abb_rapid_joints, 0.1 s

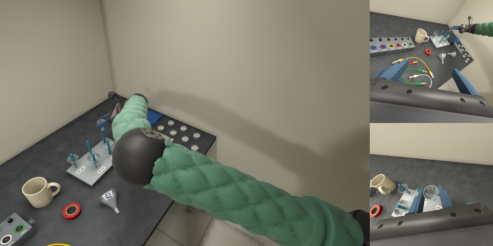R joints 111 -12 123 86 -54 -70 73, 995 -495 177, 78 27 -57, 33 -95 0, 34. L joints 49 33 -23 117 -105 79 14, 774 119 289, 42 -75 -52, -74 -61 29, 110. Torso joints 572. Camera 431 100 837, 21 -74 -64, -94 -34 8
T_ROB_R: MoveAbsJ [111.1,-12.2,122.6,85.9,-54.0,-69.7,73.5], vmax, fine, tool0;
T_ROB_R: g_MoveTo 34.1;
T_ROB_L: MoveAbsJ [48.5,33.2,-22.6,116.7,-105.1,79.0,13.8], vmax, fine, tool0;
T_ROB_L: g_MoveTo 110.0;
Set_torso [572.5];

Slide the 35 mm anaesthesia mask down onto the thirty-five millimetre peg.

T_ROB_R: MoveAbsJ [112.6,-14.7,123.6,91.3,-53.5,-70.7,71.3], vmax, fine, tool0;
T_ROB_R: g_MoveTo 29.4;
T_ROB_L: MoveAbsJ [48.6,33.2,-22.6,116.7,-105.1,79.1,13.9], vmax, fine, tool0;
Set_torso [571.5];
